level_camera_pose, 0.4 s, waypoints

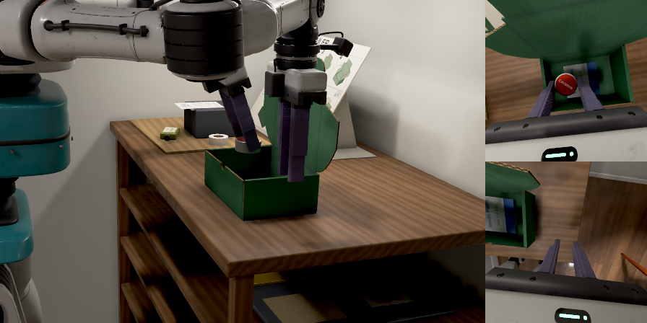R 87 307 1032, 1 100 0, 33 0 -95, 30. L 20 324 1289, 33 93 14, 35 2 -93, 50. Base. Camera 430, 1 27 96, 100 -3 0
R522577508501600500533500405030 L505581572533593514535502407050 B500500500

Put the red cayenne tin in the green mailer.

L507581570534593514535501407045
